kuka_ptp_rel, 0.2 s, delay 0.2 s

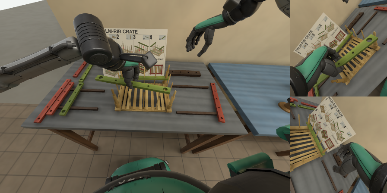R joints 84 81 -54 110 90 -75 10, 491 -333 265, 0 0 -100, 94 34 0, 40, tips 14 19 124, 21 74 125, 4 74 125, -12 75 122, -28 77 109. L joints 86 29 -71 122 57 -86 55, 420 -43 194, 1 0 -100, -84 53 -1, 20, tips 16 -30 124, 21 -66 125, 4 -65 125, -12 -63 122, -28 -63 109. Torso joints 240. Base. Head -14 44. Camera 134 -19 465, 60 -17 -78, -23 -97 3

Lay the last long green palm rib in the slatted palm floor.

R: PTP_REL {A1 0.03, A2 -0.07, A3 0.00, A4 0.02, A5 -0.06, A6 -0.06, A7 0.08}
R: GRIP(40.1)
L: PTP_REL {A1 0.44, A2 -3.66, A3 -1.09, A4 -1.16, A5 -1.48, A6 -2.92, A7 4.29}
L: GRIP(5.3)
